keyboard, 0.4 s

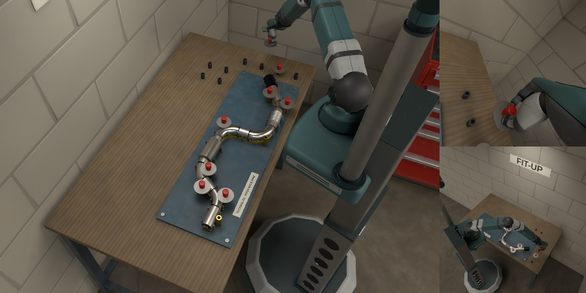R 233 1161 1476, 0 100 0, -17 0 99, 8, tips 15 30 124, 17 61 126, 7 45 63. Base. Camera 2162, 0 80 60, 100 0 0

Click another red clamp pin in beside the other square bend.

> d1 x8 B -89 6 -8.4
